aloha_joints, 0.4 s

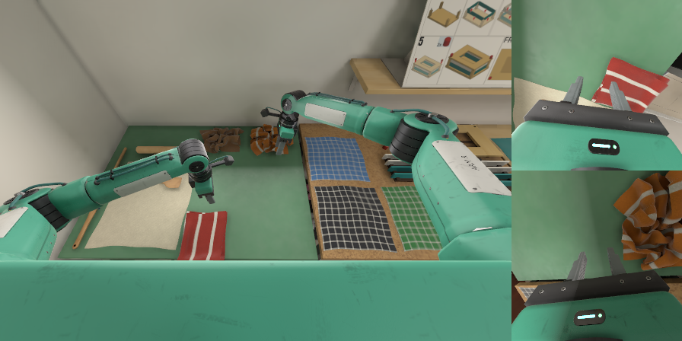R joints 74 21 -93 65 94 -75 -47, 673 -95 883, -15 17 -97, 99 -1 -16, 41. L joints 46 42 -69 116 59 -92 -11, 460 161 883, -1 -4 -100, -98 -20 2, 52. Torso joints 726. Base. Head 0 55. Camera 128 1 1506, 57 0 -82, 0 -100 0
[0.810, 0.731, -1.207, 2.030, 1.025, -1.608, -0.192, 0.47, 1.298, 0.366, -1.630, 1.135, 1.640, -1.311, -0.814, 0.37, 0.726, 0.000, 0.000, 0.000, 0.000, 0.961]

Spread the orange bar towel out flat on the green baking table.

[0.899, 0.564, -1.195, 1.781, 1.045, -1.605, -0.185, 0.37, 1.319, 0.376, -1.660, 1.109, 1.628, -1.274, -0.856, 0.37, 0.727, 0.000, 0.000, 0.000, 0.000, 0.961]
